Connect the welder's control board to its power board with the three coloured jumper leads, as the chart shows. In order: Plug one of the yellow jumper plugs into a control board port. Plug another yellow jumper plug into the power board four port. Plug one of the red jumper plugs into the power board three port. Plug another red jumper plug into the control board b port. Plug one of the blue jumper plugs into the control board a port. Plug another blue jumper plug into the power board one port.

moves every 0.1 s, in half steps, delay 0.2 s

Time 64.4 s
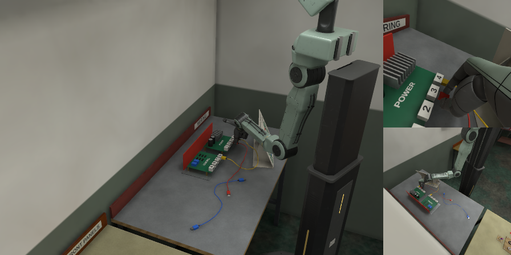C528 R567789742479597512550500587001t518543648i521572650m509554576r487552567e609733631

R473504502t505531487m500500499
R470504502
R467504502
R466506500
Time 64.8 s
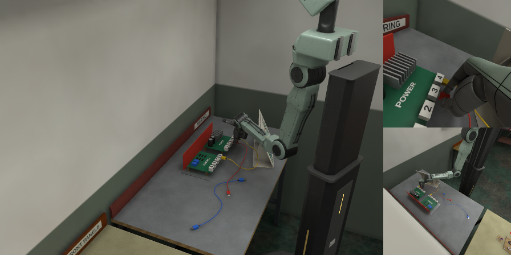C528 R566789742480597512551500586000t517544647i521573650m509554576r487552567e608733632

R465508499
R470508496
hold
hold
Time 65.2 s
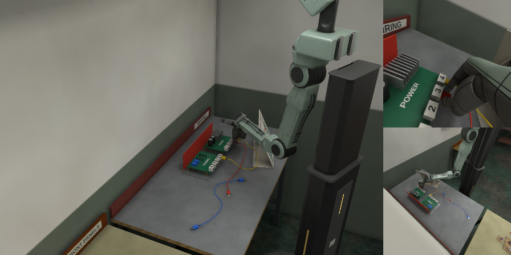C528 R564789742480597513551499586000t515547646i521576651m509554575r487552567e607733632

R479506500
R486506502
R490504501
R493504501t506520492i505471489
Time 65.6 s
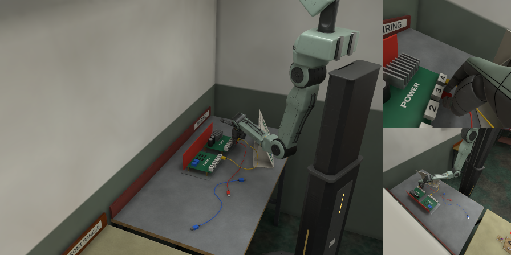C528 R564789742480597513551499586000t514548646i520577651m509554575r487552567e607733632

R493504501t502507498i502490498
R493504501t499500500i500501500
hold
Rt500500499i500500499
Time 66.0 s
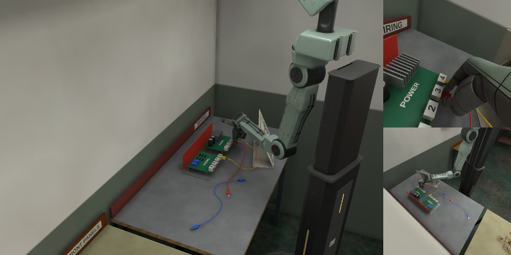C528 R564789742479597513550499587000t515547647i520576651m509554575r487552567e608733632

Rt501499500i500499500
R500502500t501497500i500501500
Rt501495500i500503500
Rt500497500
